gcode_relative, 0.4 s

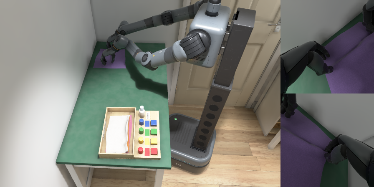R 766 -165 16, 0 0 -100, 93 38 0, 0, tips 17 46 120, 25 60 124, 6 58 124, -13 55 121. L 699 14 34, 1 1 -100, -93 -37 -1, 35, tips 17 -21 124, 26 -72 125, 6 -72 125, -15 -73 121. Base. Camera -38 1127 1051, 27 -64 -72, -92 -40 0

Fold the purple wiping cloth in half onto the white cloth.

T1 G91 G1 X0.3 Y1.2 Z4.2
T1 M100 (index) 0.0 -1.2 0.0
T1 M100 (middle) 0.0 -1.0 0.1
T1 M100 (ring) 0.3 -1.7 0.0
T2 G91 G1 X0.0 Y0.0 Z0.0 A0.0 B0.0 C0.0 S34.4
